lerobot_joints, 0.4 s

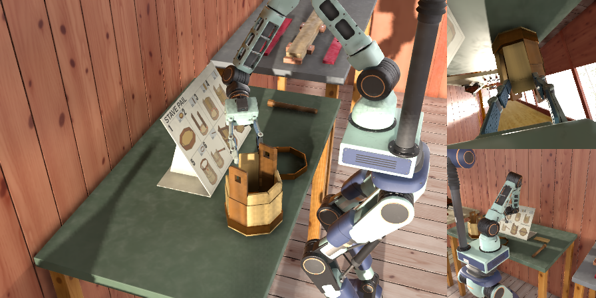R joints 10 38 30 116 54 62 -142, 331 336 971, -43 81 -41, -88 -47 -1, 57. Torso joints 320. Base. Camera -81 1519 1856, 31 -76 -57, -93 -36 -3
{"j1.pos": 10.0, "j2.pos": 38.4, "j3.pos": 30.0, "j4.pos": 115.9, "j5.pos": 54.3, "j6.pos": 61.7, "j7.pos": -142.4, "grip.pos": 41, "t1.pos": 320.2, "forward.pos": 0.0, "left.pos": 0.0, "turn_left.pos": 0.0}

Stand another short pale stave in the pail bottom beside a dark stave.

{"j1.pos": 9.9, "j2.pos": 40.7, "j3.pos": 29.6, "j4.pos": 115.7, "j5.pos": 53.9, "j6.pos": 60.6, "j7.pos": -143.9, "grip.pos": 35, "t1.pos": 320.2, "forward.pos": 0.1, "left.pos": -0.1, "turn_left.pos": 0.0}
